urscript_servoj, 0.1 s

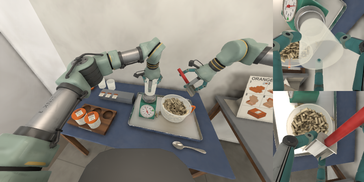R joints 125 59 -120 97 -83 74 -125, 538 -302 1048, 27 38 -89, 73 -68 -7, 88, tips 0 -11 147, 67 40 145, -53 42 145. L joints 99 -1 -84 70 -132 109 83, 579 -98 1025, 27 -7 -96, 66 73 14, 72, tips 0 43 146, 38 -22 147, -38 -21 146. Torso joints 324. Base. Head 0 40. Camera 111 -9 1368, 76 0 -65, 0 -100 -1
servoj([2.1879, 1.0210, -2.0974, 1.7004, -1.4504, 1.2930, -2.1837]) # right
rq_move(96) # right
set_thumb([0.000, -0.011, 0.147]) # right
set_index([0.067, 0.040, 0.145]) # right
set_middle([-0.053, 0.042, 0.145]) # right
servoj([1.7319, -0.0229, -1.4649, 1.2257, -2.3055, 1.9035, 1.4555]) # left
rq_move(127) # left
set_thumb([0.000, 0.043, 0.146]) # left
set_index([0.038, -0.022, 0.147]) # left
set_middle([-0.038, -0.021, 0.146]) # left
set_torso([0.324])
set_base([0.000, 0.000, 0.0000])
set_head([-0.0006, 0.6991])

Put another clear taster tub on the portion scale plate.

servoj([2.1892, 1.0172, -2.0970, 1.7033, -1.4526, 1.2915, -2.1759]) # right
rq_move(123) # right
set_thumb([0.000, 0.012, 0.133]) # right
set_index([0.066, 0.031, 0.146]) # right
set_middle([-0.048, 0.021, 0.147]) # right
servoj([1.7310, -0.0167, -1.4632, 1.2318, -2.3050, 1.9029, 1.4556]) # left
rq_move(153) # left
set_thumb([0.000, 0.038, 0.145]) # left
set_index([0.031, -0.018, 0.145]) # left
set_middle([-0.032, -0.016, 0.145]) # left
set_base([0.000, -0.002, 0.0020])
set_head([0.0011, 0.6991])
